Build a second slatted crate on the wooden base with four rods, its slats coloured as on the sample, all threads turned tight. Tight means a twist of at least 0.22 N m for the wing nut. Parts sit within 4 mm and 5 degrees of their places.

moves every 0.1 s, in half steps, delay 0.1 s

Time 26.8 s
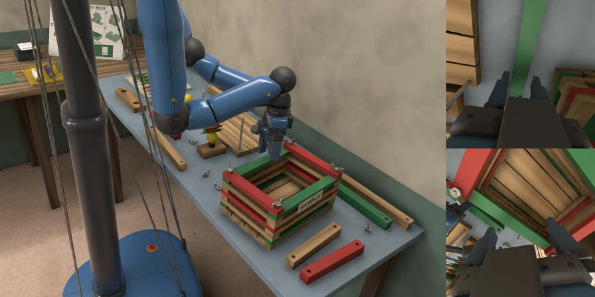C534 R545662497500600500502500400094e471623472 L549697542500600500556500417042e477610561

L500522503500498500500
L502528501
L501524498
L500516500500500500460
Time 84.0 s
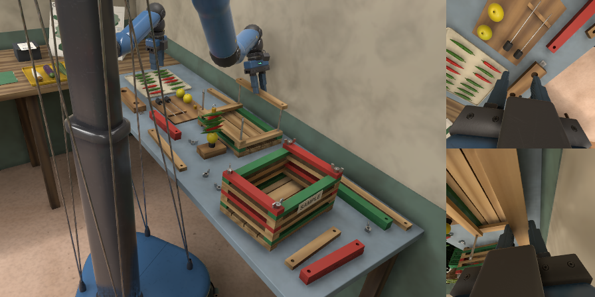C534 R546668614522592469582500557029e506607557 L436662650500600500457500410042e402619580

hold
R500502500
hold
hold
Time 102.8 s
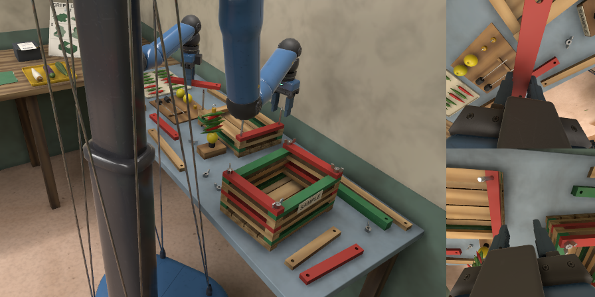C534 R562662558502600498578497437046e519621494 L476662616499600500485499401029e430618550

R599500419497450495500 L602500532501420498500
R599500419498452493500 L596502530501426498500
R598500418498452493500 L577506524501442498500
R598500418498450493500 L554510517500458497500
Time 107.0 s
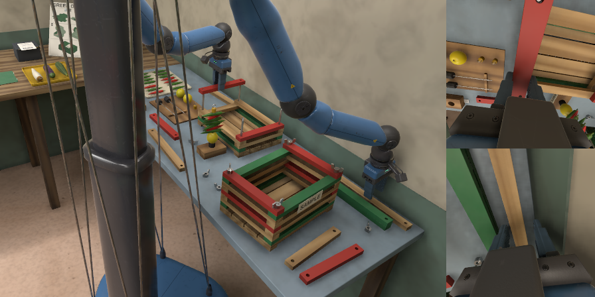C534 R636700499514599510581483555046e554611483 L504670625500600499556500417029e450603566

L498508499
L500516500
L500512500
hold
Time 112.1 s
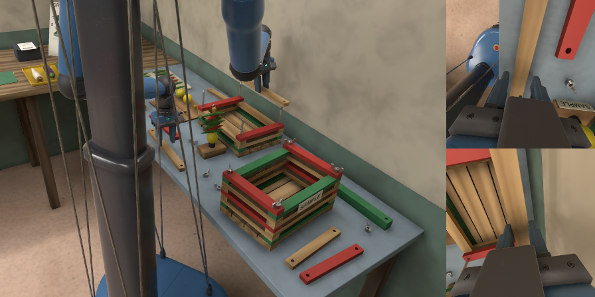C534 R547664613514599509581483556030e521606529 L455701561500600500586500551042e397621511

hold
hold
hold
L500500500
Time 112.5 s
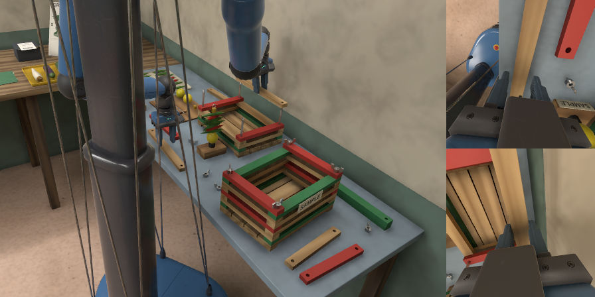C534 R546665613514599510581483556030e521606530 L456701561500600500586500551042e397621511

hold
R502502501
R503504500
R503506500
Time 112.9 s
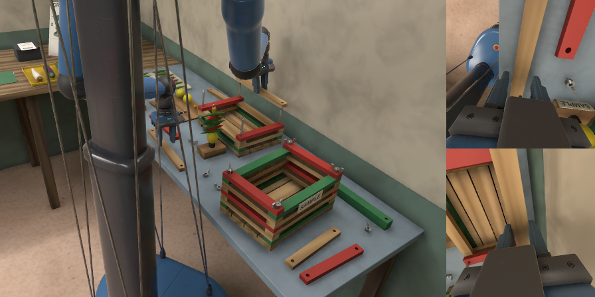C534 R546666614514599510581483556030e521606530 L455701561500600500586500551042e397621511

R500510500
R500510500
R500510500
R500510500
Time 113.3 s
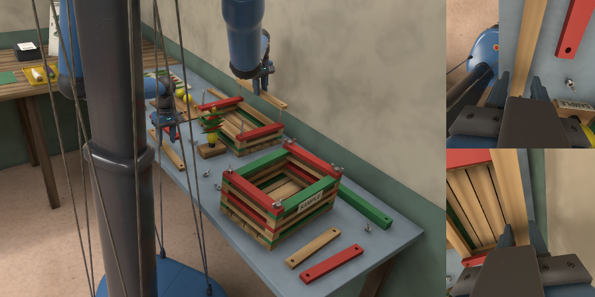C534 R547668614514599509581483556030e521606530 L456701561500600500586500551042e397621511

R500510500
R500510500
R500510500
hold
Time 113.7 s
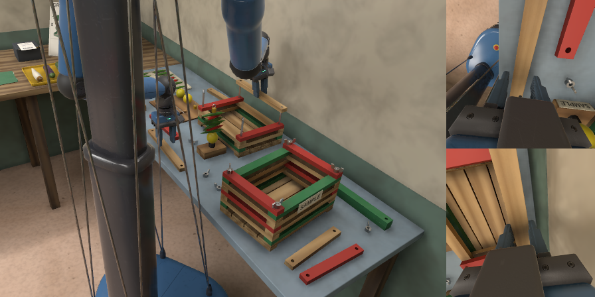C534 R546670614514599510582483555030e521605530 L456701561500600500586500551042e397621511

hold
hold
R501498498
R501494498498498499500
R500490500
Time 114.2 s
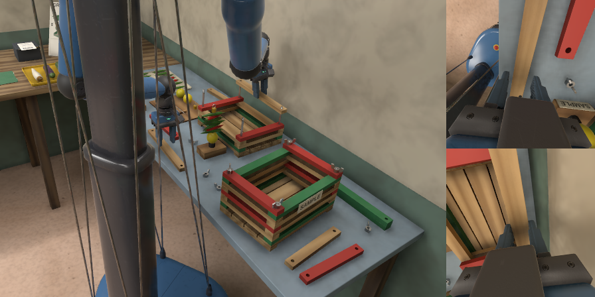C534 R547671613514599510582483555030e521605530 L455701561500600500586500551042e397621511

R500486500498498499500
R500486500
R500488500498500499500
R500496500
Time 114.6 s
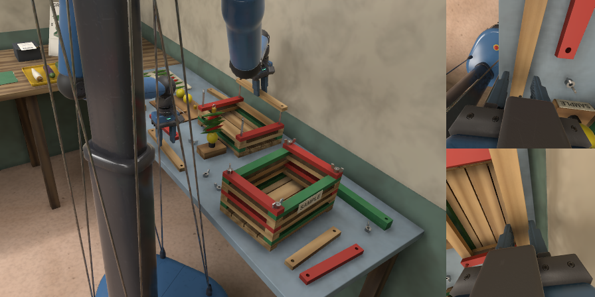C534 R547668613515599509581483556029e521605530 L455701561500600500586500551042e397621511

R499502502
R499506502
R500508500
R500510500
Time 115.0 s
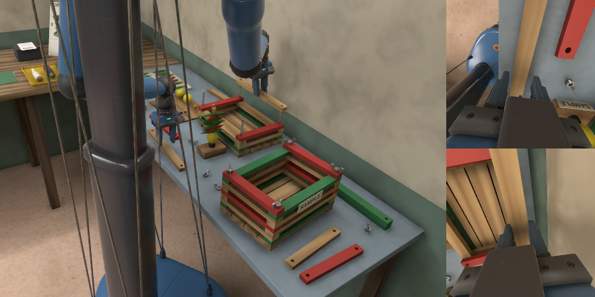C534 R547669614515599508581483556029e521605531 L456701561500600500586500551042e397621511

R501510498
R500510500
hold
hold
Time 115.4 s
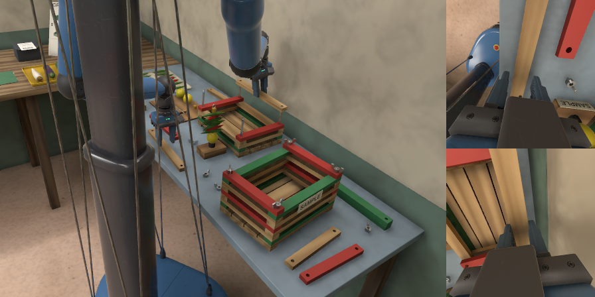C534 R546669614515598508581483556029e521605531 L455701560500600501586500551042e397621511

hold
R500506500
R500500500
R500496500
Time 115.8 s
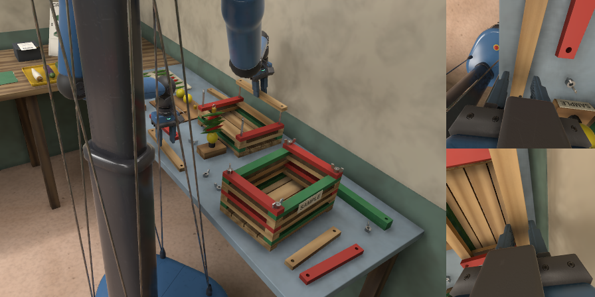C534 R546669614515599508581483556029e521605531 L455701560500600500586500551042e397621511

R500490500
R498486499
hold
R500500500
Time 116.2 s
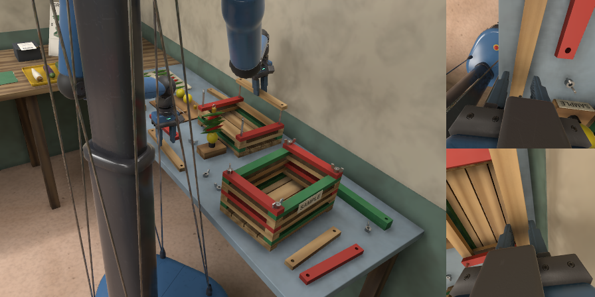C534 R546668614515599508581483556029e521605531 L456701561500600500586500551042e397621511

R500506500
R500510500
R500510500
R500510500
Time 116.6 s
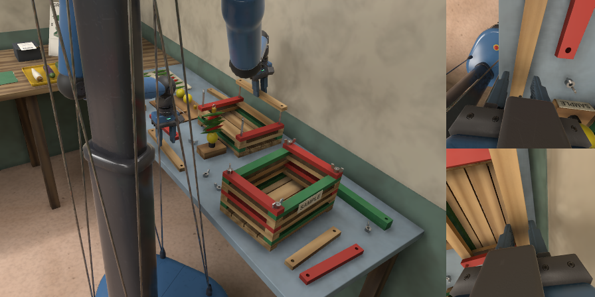C534 R546669614515599508581483556029e521605531 L456701561500600500586500551042e397621511

R498508499
hold
R500500500
hold
hold
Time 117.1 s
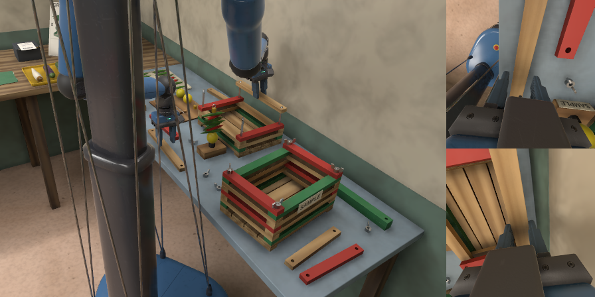C534 R546671614515599508581483556029e521605531 L456701561500600500586500551042e397621511

R500512500 L500506500
R500528500 L500514500
R501546498 L500522500
R501558498 L500528500
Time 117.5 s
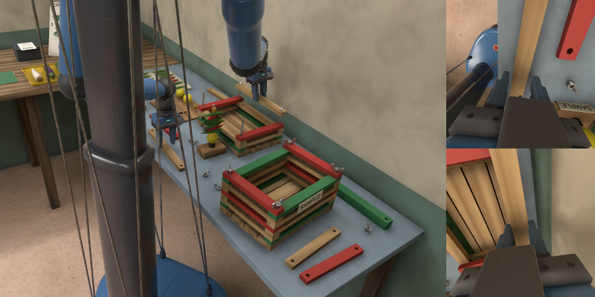C534 R546675614515599508581483556029e521604532 L456703561500600500586500551042e397621511

R501552498 L500526500
R500534500500500500513 L498518499498500499460
R500516500 L498508499498500499460
R500504500 L500502500500500500460
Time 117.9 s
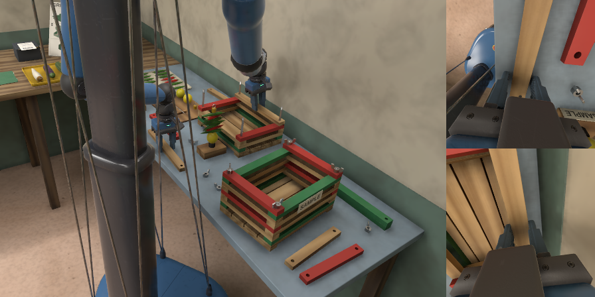C534 R546685614515599508581483556029e522602535 L455708561500600500586500551042e398622512

hold
hold
L500500500500500500470
R500500500
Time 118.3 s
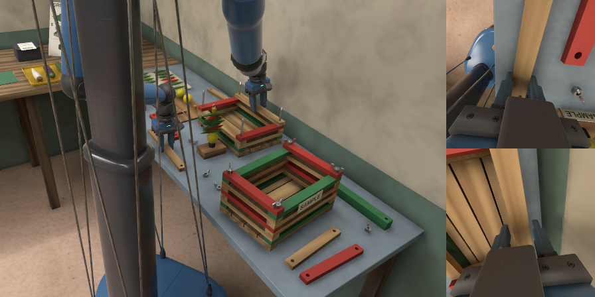C534 R547686614515599508581483556042e522601535 L456709561500600500586500551029e398622512

hold
hold
hold
hold
R500490494500502500500 L500486500
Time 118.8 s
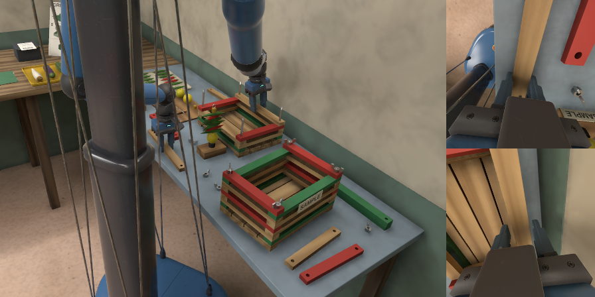C534 R546686614515599508581483556042e522601535 L455709561500600500586500551029e398622512

R497480485500504500500 L502468501
R496470465500508500500 L506444502500504500500
R496462446499512502500 L510422506500512500500
R500462426500516503500 L524406515500526500500
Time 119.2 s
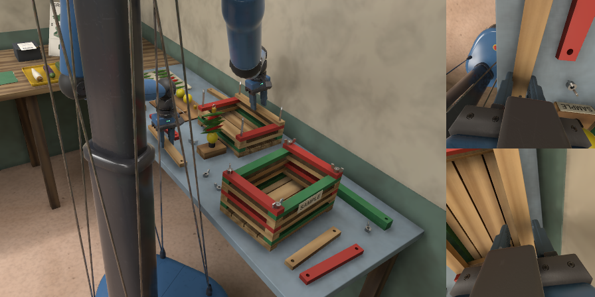C534 R546682610515599507583483553042e521606529 L456702561500600500587500550029e397621511

R506464410500520503500 L539400526500540500500
R511468401499522502500 L554400536500554500500
R514472401497522503500 L564404542500564503500
R516476402497522503500 L567410545500570503500
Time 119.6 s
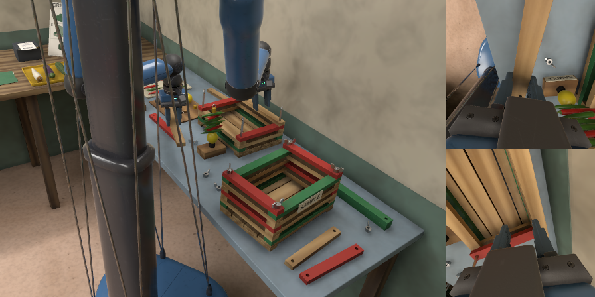C534 R547673591514599506590485541042e518616511 L464680566501600500597499522029e402622516

R517476401497524503500 L566414544500574500500
R517476398497524503500 L565426541500576500500
R518478397499524502500 L564440539500578500500
R521480399499526502500 L561462534500580500500
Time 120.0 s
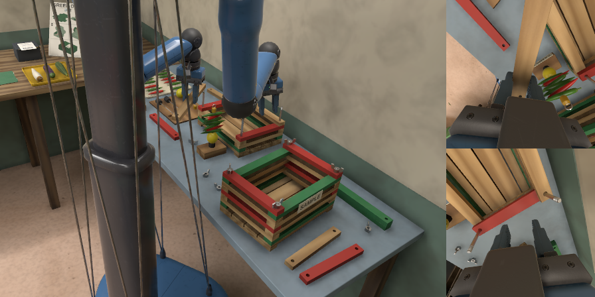C534 R551668569512599502596487525042e516622494 L479661576500600500594500466029e418623528

R524480399499526504500 L559482530500582500500
R525482400499528504500 L553494527500582500500
R527486402499528502500 L548498523501582498500
R530490401499528502500 L544500520501582498500
